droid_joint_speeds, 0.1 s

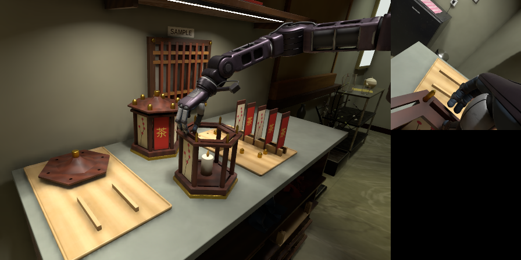R joints 85 16 -107 75 94 -31 -5, 560 79 201, 2 5 -100, 46 89 6, 18, tips 12 22 104, 20 53 105, 5 53 106, -9 34 52, -19 34 48. Torso joints 845. Base. Camera 264 618 446, 42 -82 -37, -88 -48 6

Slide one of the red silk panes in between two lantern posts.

[0.18, 0.13, 0.00, 0.23, -0.09, -0.07, 0.27, 0.71, 0.000, 0.000, 0.000, 0.000, 0.000, 0.000, 0.000, 0.000, 0.000, 0.000, 0.000, 0.000, 0.000, 0.000, 0.000, 0.000, 0.000, 0.000, 0.00]
